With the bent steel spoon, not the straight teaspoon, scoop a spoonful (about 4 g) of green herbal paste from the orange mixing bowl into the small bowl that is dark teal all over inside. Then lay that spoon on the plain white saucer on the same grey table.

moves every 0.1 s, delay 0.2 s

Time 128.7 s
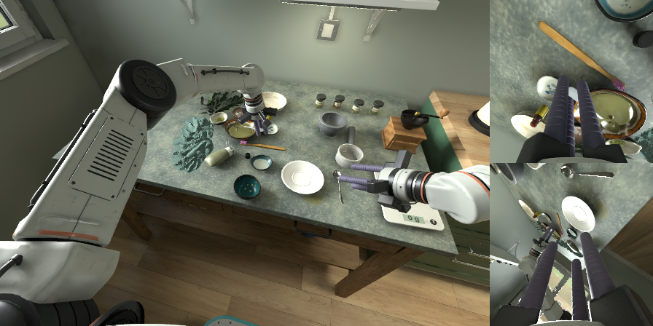C549 R576622346459565564550575457045e635517237 L524654426523597507420523444018e456560344

hold
hold
R498500499
R496501498500499500500
R494502496499498500500
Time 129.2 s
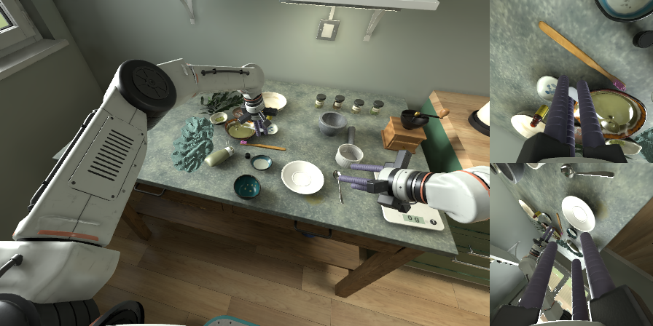C549 R576623346459564564550575457045e635517237 L524654426523597507420523444018e456560344

R493503495499498499500
R492505494498498498500
R489506493497497498500
R488507492497496498500
R487507492498495498500e505510508
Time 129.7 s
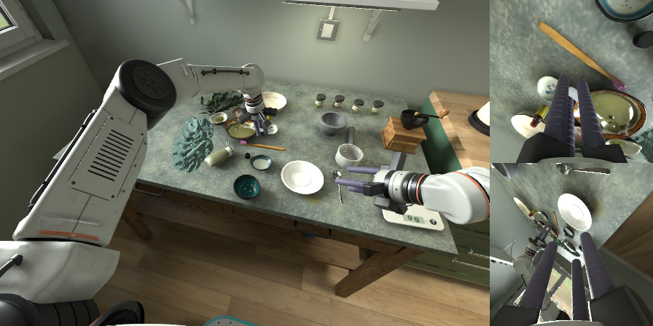C549 R573624344458566562552574457045e635517239 L524654426523597507420523444018e456560344

R487509491497495497500e505510509
R486510490497495496500e504509510
R485510490497495496500
R485510490497495496500e503510512
R486511490498495496500e504511512
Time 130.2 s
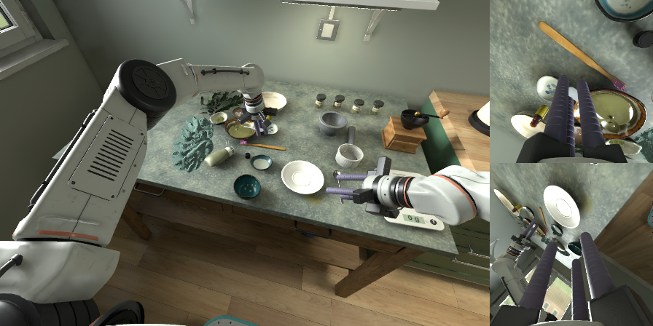C549 R567629340456572554560568458045e635519243 L524654426523597507420523444018e456560344

R486511491498495495500e503510513
R486510492498495495500e501509515
R486510492499495495500e500508515
R487509493500495494500e500508515
R488507495501496494500e499508515
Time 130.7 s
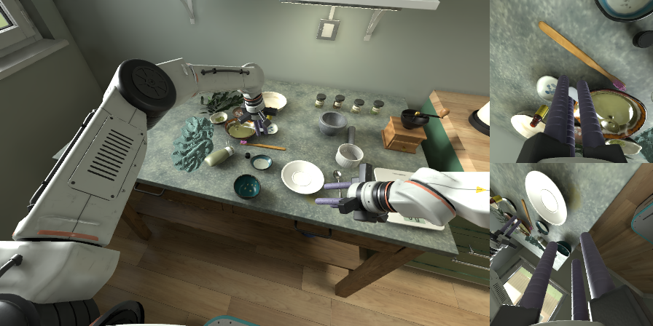C549 R560635336458578547569561461045e636523248 L524654426523597507420523444018e456560344

R488506497502497495500e499508515
R488505499502497496500e499509515
R488503500503497496500e499509514
R488501502504498496500e499509513
R488499503505499496500e499509513
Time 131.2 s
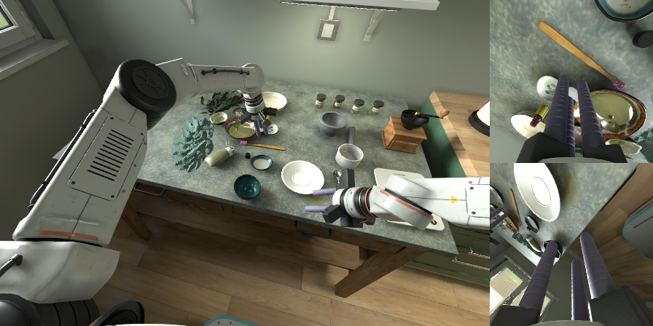C549 R553640334463581545578554468045e637529256 L524654425523597507420523444018e456560344

R487497504506499497500e499509513
R486496506507499498500e499510513
R487495507507499499500
R487493507507499500500
R486491507507500501500
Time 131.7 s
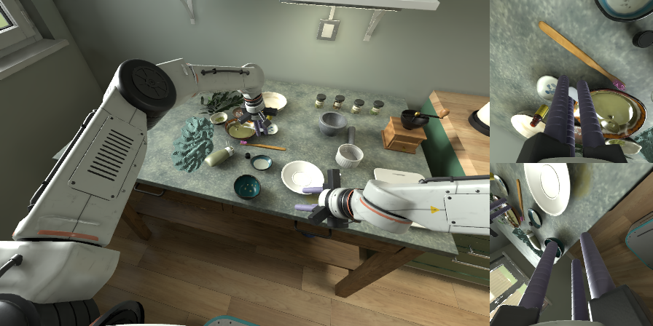C549 R547639337466579552582552475045e637532261 L524654425523597507420523444018e456560344

R486490507507500501500e500509509
R487489506508500501500e498508509
R487489506507501502500e500508508
R488489506506501503500e500509507
R489489506506500502500
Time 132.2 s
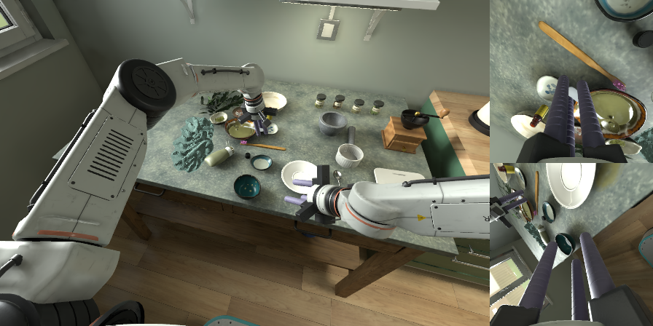C549 R540635341465571562582555483045e637537265 L524654425523597507420523444018e456560344

R490489504506500502500
R491490503505501503500
R492491502505500503500
R494493502504500502500
R495494501503500501500
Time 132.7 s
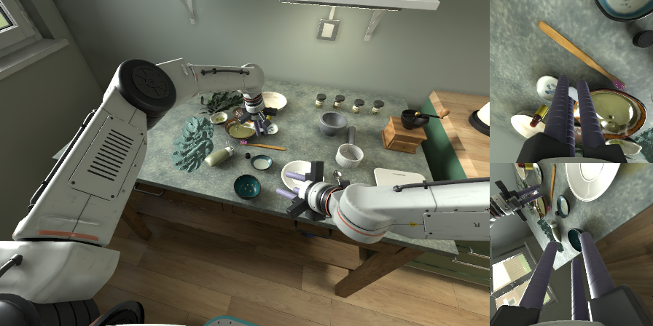C549 R534629344463563569579560487045e637541268 L524654425524597507420523444018e456560344

R496496500502500501500
R498497500
hold
hold
R490505497500500500496
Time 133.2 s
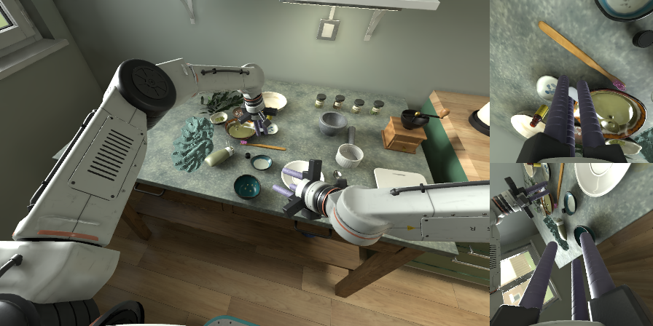C549 R532627345462558572577563490045e637543269 L524654425524597507420523444018e456560344

R480512496500499500490
R471518496500498500500
R466521495500498500486
R464523494501498500500
R464523495501498500496
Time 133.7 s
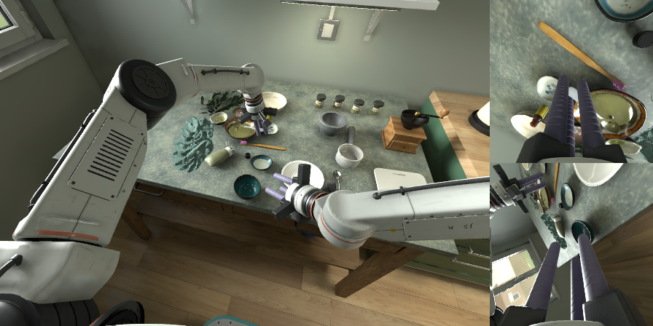C549 R525632345461559571577563491035e632546277 L524654426523597507420523444018e456560344

R466522498500498500500
R470521501
R477519505
R482517509
R487515512
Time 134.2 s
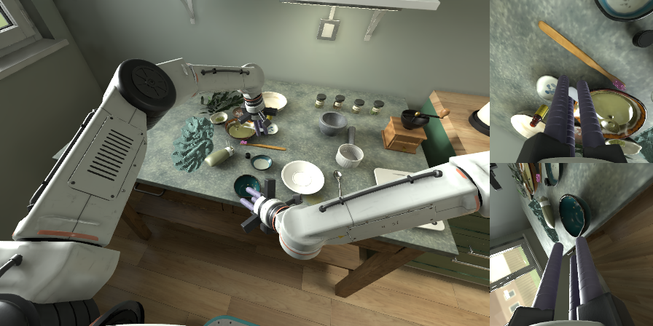C549 R506645344459559570578562494026e616555296 L524654425524597507421523444018e456559344

R490513513501499500497
R492512512
R493511511500500500500e494514505
R494509509
R495506507
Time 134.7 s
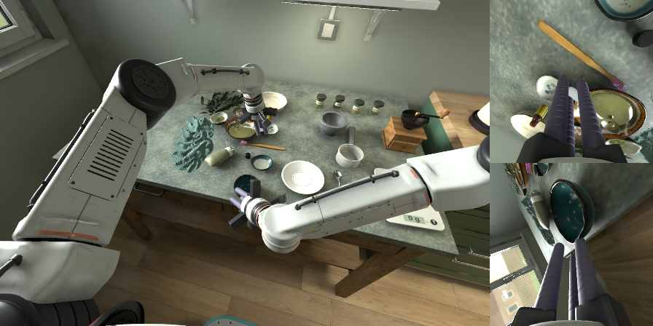C549 R499653350458558570578562495023e607563302 L524654425524597507421523444018e456559343

R497504505
R498503503500500500493
hold
R500501500500500500487
R501501499
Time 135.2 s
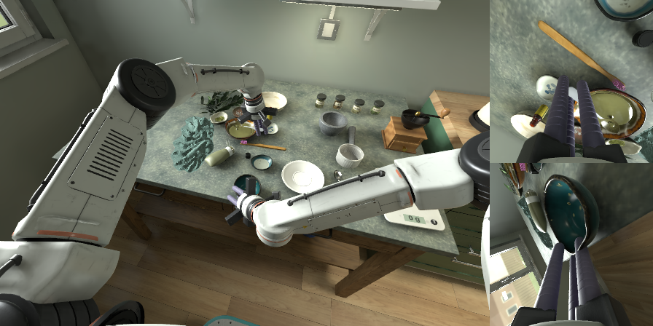C549 R496657355458558570578562494023e605566304 L524654425524597507421523444018e456559343

hold
R500502499
R500502499500500500494
R501502499500500500494
R500502499499500500495
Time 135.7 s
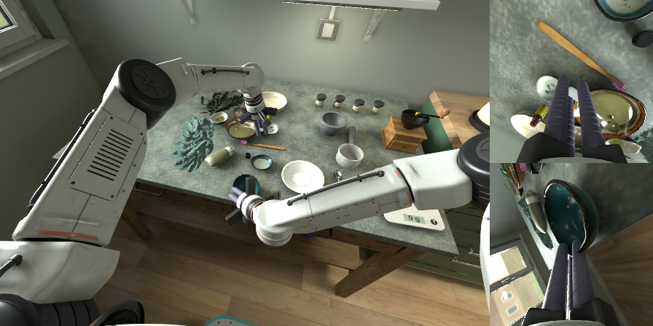C549 R496657355458558570578562495011e605567304 L524654425524597507421523444018e456559344

hold
hold
hold
hold
hold
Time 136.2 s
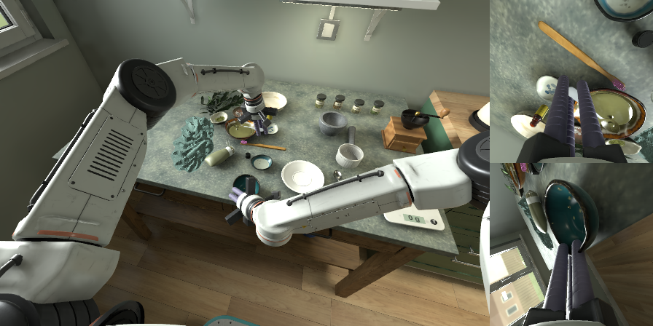C549 R496657355459558570578562495010e605567304 L524654425524597507420523444018e456560344

hold
R500496500 L500499500501498501500
R500490502 L501499502501497501500
R498483508500501501500 L503499504501495500500
R497480514500502500500 L503498505500493500500
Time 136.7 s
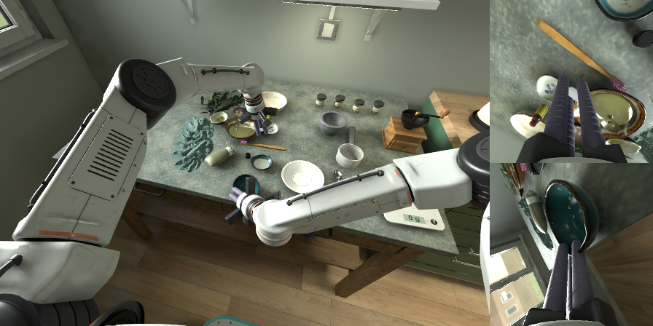C549 R496657355459558570578562494010e605566304 L524654426523597508421523443018e456559344

R495479524499505500500 L503498506500492500500
R493481533498507500500e485489505 L503499507501492500500
R492486539498508500500 L503499508501491500500
R491489543498508500500 L503499508500491500500
R490492544498509500500 L502498507500492500500
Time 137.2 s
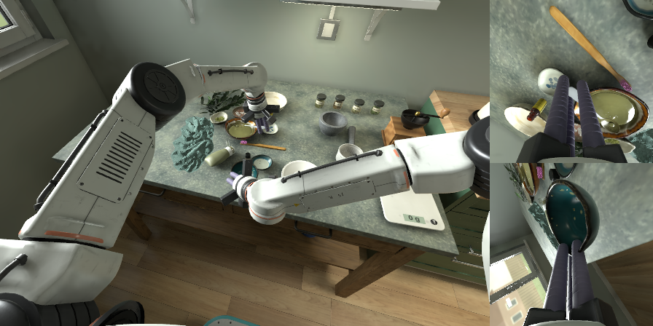C549 R494647369464560571577563486010e598558306 L526654430522597511430523432018e462562343

R490494544498509500500 L502498505501493500500
R490497544498509500500e468509510 L501498503501495500500
R490499544498509500500e469514509 L500498502500496500500
R491500541499507500500 L500499501
R493501537499506500500
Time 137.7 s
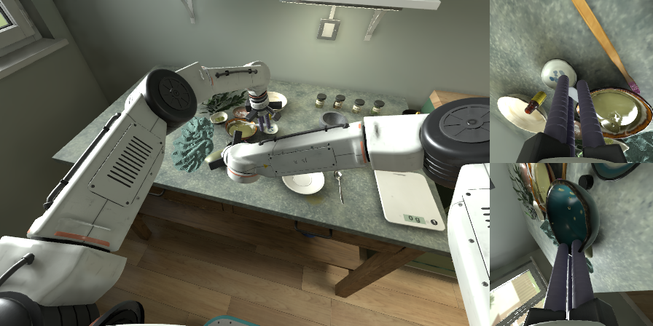C549 R489645391475564573573562472010e584558309 L527654434520597514439524424018e466564343

R495502531500505500500
R497502525500504500500
R499503519
R499502514500501500500
R500500507
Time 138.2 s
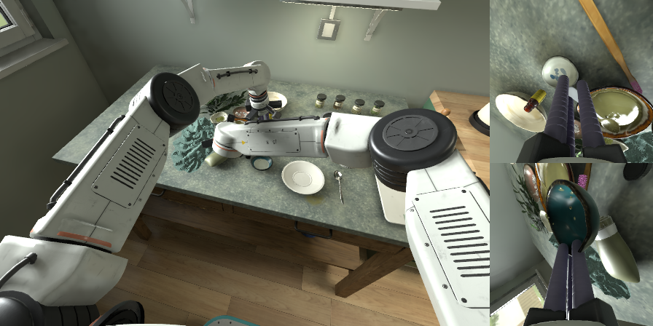C550 R485646411483566574569561462010e570565312 L527654434520597514441523423018e467565342

hold
hold
hold
hold
L501498497
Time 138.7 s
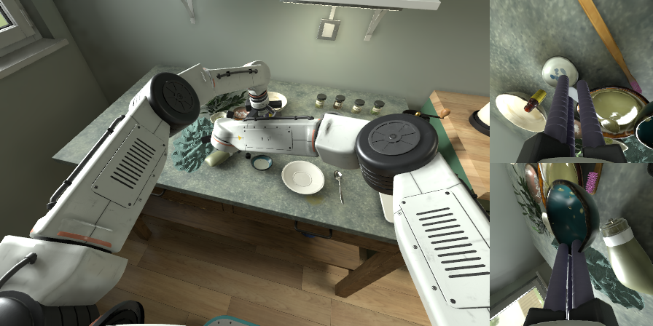C549 R484647416484566574569561461010e567567313 L527654434520597514440523423018e467565343

L501498496
hold
hold
hold
R502500500500501499500 L500500498500500497500
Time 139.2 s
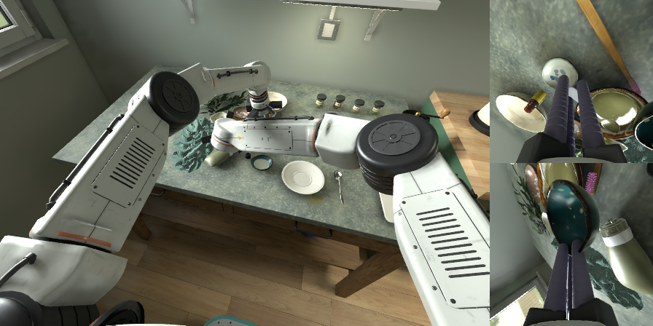C549 R484647416484566574569561461010e567567313 L527654434520597514440523423018e467564343

R502501502500501498500 L500500498499500494500
R502501504499502497500 L500500499499499491500
R502501505499502497500 L500501498499500490500
R502500504500501498500 L500501498499500491500
R503501502500501499500 L500500498499500494500
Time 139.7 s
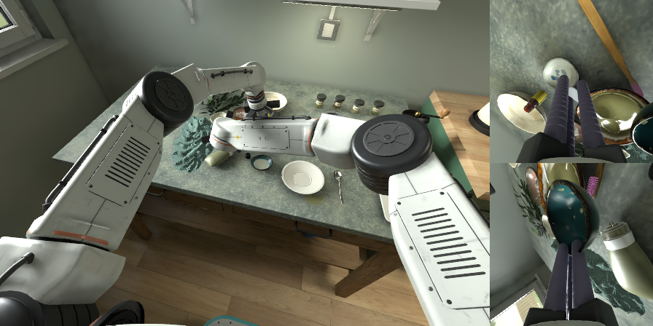C549 R485648417488567573571558459010e563567313 L527655434529595513443528422018e460565344

R503500501499501499500 L500500498500500497500
L501499498500500498500
hold
L500499498
L500499498501500501500
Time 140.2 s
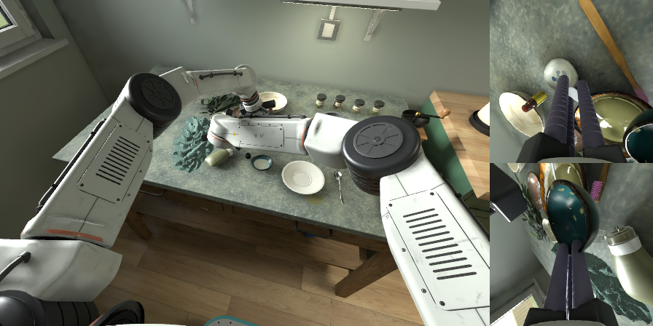C549 R486648419491568573571556457010e561568313 L527655434537592512446532422018e457566344

L500499498501500502500
hold
hold
hold
hold
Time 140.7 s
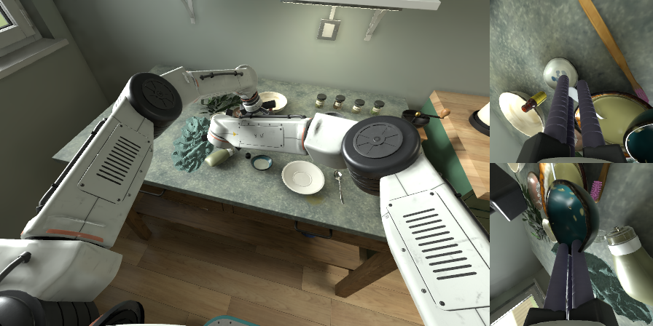C549 R485648419491568573571556457010e561568313 L527656434536592512445532422018e458566344

hold
hold
hold
L501468498501500509500e518490498
L501442497501500517500e531477493
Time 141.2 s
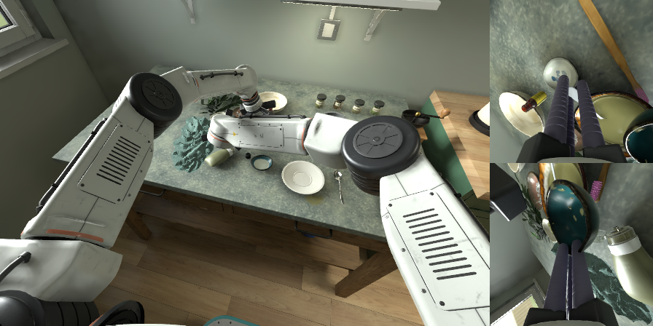C549 R485648419491568573571556457010e561568313 L527656434536592512445532422018e458566344

L500453488501500514500e519473493
L498484477e496477496
R500500499 L495499475500500502500e486481497
L494501477
L497504484
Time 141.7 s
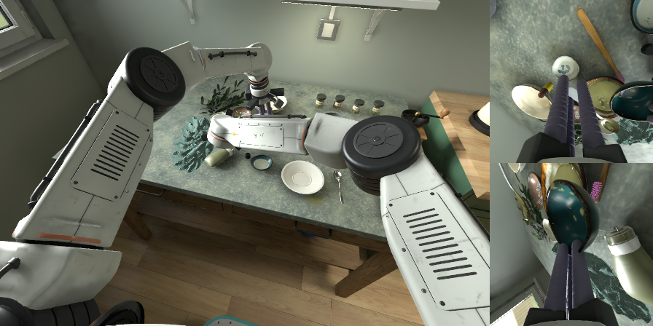C549 R485648419490567573571556458010e561568313 L526640430520597514441523423018e460552342

L500506492
L502505496
hold
hold
R501499498
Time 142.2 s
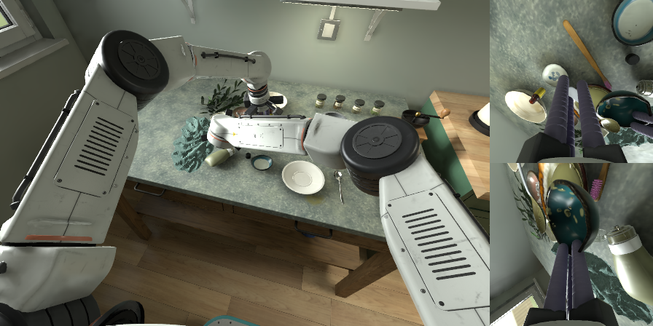C549 R485648419490568573571556458010e561568313 L525643424520597513441523423018e457547340

hold
hold
hold
hold
hold
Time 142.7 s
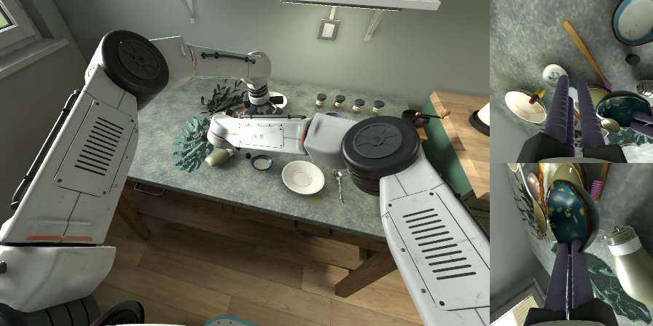C549 R485648419490568573571556458010e561568313 L525642424520597513441523423018e457547340

hold
hold
hold
hold
hold
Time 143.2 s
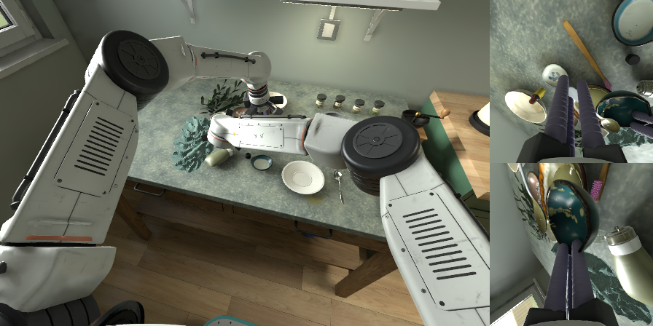C549 R485648419490568573571556458010e561568313 L525642424520597513441523423018e457547340

hold
hold
hold
hold
hold
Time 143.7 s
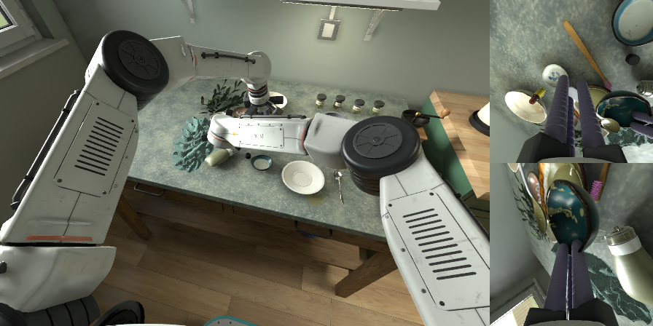C549 R485648419490568573571556458010e561568313 L525642424520597513441523423018e457547340

L502497510
L504495522501500500500
L505497525
L504501522
L502509512
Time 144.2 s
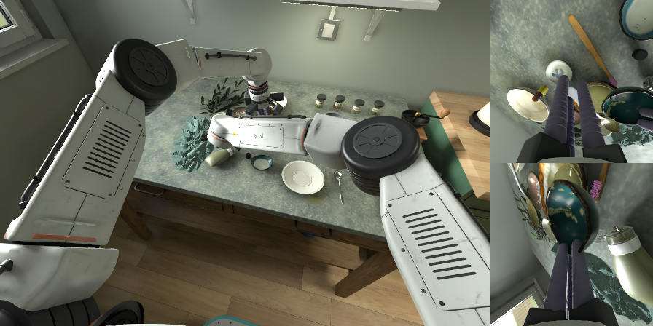C549 R485648419491568573571556457010e561568313 L526641430520597513441523423018e463555342

L501516503
L500521498501500498500
L500522496500500494500
L499518496499500491500
L499512496499500489500
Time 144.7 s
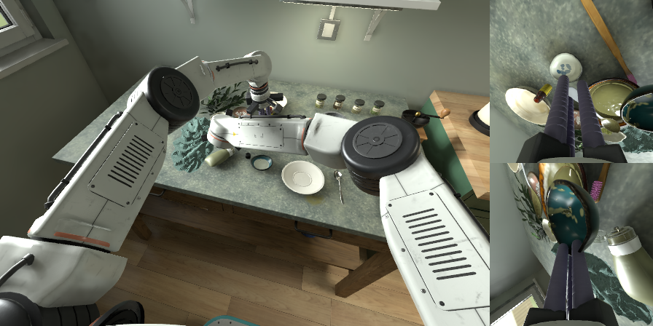C549 R485648419491568573571556458010e561568313 L527650435522597514441524423018e465564343

L500505497499500491500
L500502497499500493500
L500501497500500496500
L501500497500500498500
hold
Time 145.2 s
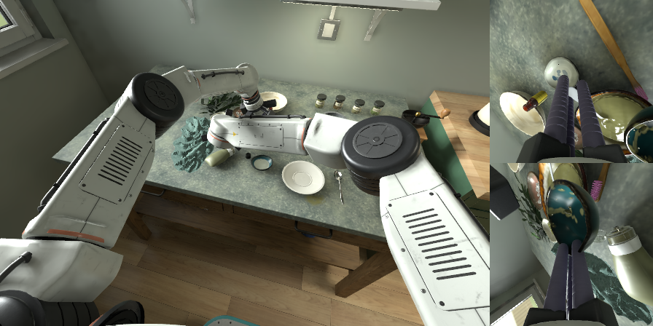C549 R486648419491568573571556457010e561568313 L527655434536592512445531422018e458566344

L500499498500500501500
L500500498501500506500
L500499498502500511500
L502492498502500513500e526503496
L501484498502500512500
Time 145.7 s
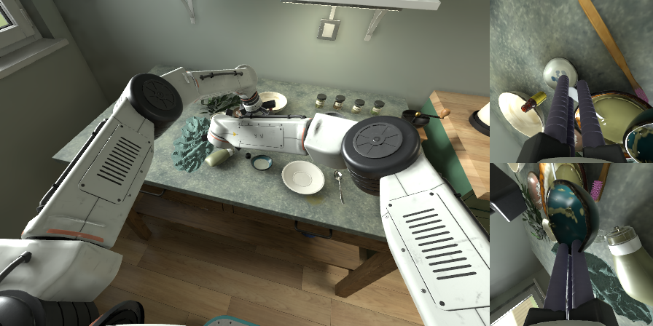C549 R486648419491568573571556458010e561568313 L527656434535593512445531422018e459566344

L499477498501500508500
L500472498
L499473493
L498477486
L497486479
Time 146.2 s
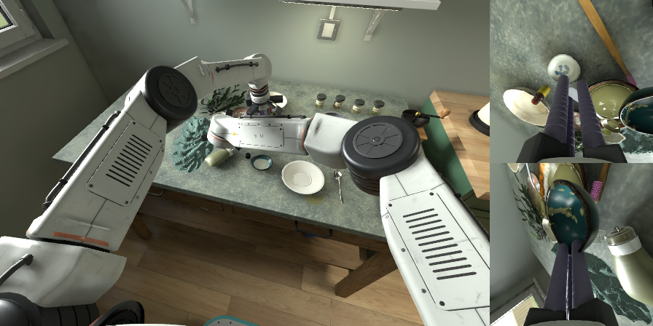C549 R485648419491568573571556457010e561568313 L527645434519597514440523423018e465558342

L496495473
L497501478e486491499
L499502488e493501500
hold
L501500498
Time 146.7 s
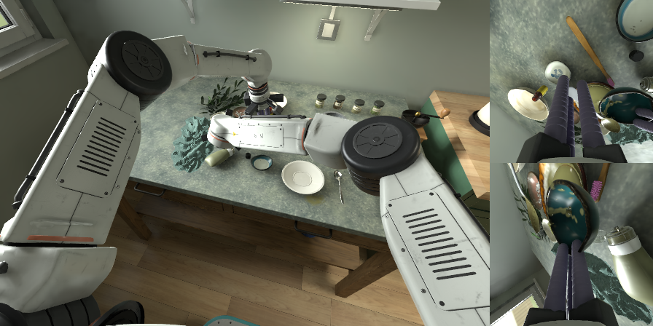C549 R485648419490568573571556458010e561568313 L525641425519597514440523423018e456547341

hold
hold
hold
L500499498
hold
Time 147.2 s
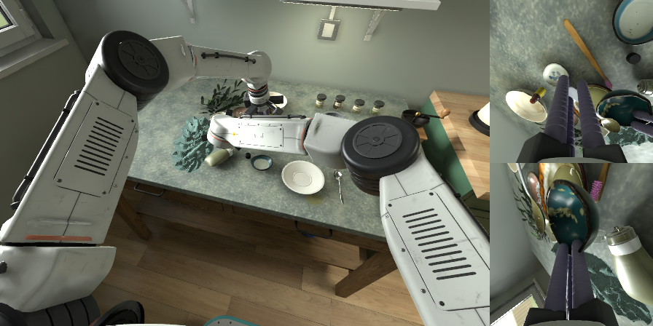C549 R485648419491568573571556457010e561568313 L525642424519597514440523423018e457547340

hold
hold
hold
hold
hold
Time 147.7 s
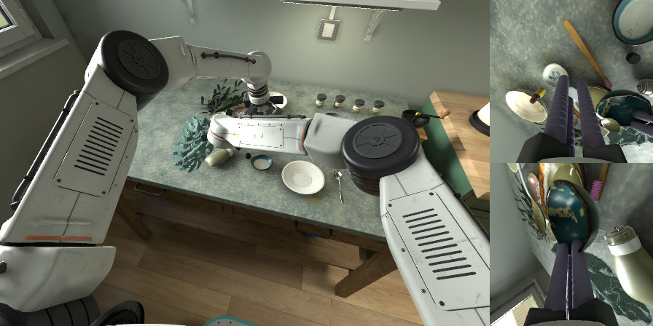C549 R485648419491568573571556457010e561568313 L525642424519597514440523423018e456547340

hold
hold
hold
hold
hold
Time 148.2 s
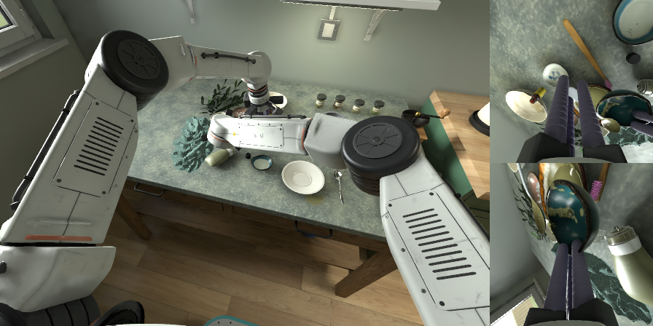C549 R485648419491568573571556457010e561568313 L525642424519597514440523423018e456547340

hold
hold
hold
hold
hold
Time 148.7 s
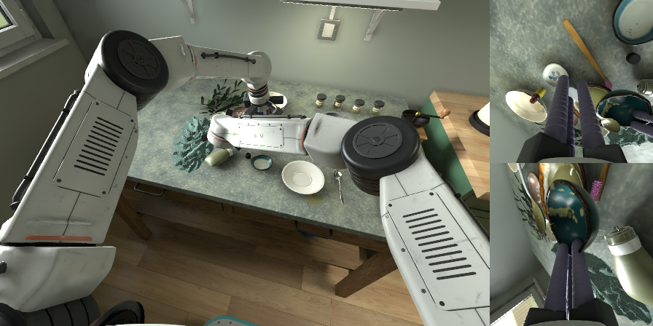C549 R485648419491568573571556457010e561568313 L525642424519597514440523423018e456547340

L502497510
L504496521500500499500
L505499524
L504502521
L503508511
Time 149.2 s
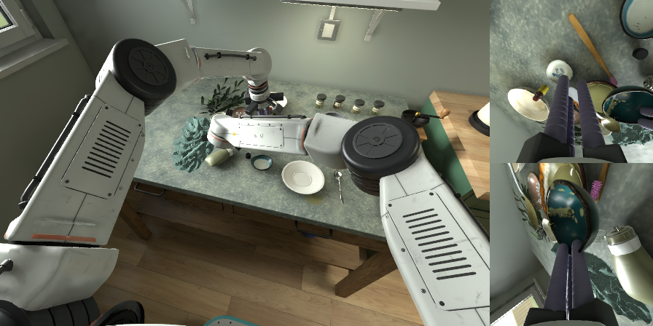C549 R485648419491568573571556457010e561568313 L526641429520597513440523423018e460552341

L501515502
L500521498501499497500
L500523496500499494500
L499519496499500491500
L500512496499500489500
